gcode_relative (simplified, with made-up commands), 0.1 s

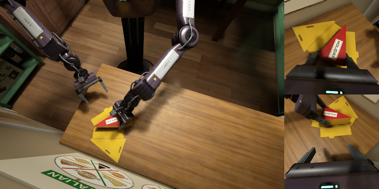R 487 -231 74, 48 30 -82, 53 -85 0, 110. L 627 -127 34, 31 -49 -82, -85 -53 0, 79. Base. Camera 767 -8 750, -37 4 -93, 7 100 2

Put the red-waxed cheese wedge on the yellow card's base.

T2 G91 G1 X0.2 Y-0.5 Z-3.6 A0.3 B-0.3 C0.0 S99.1
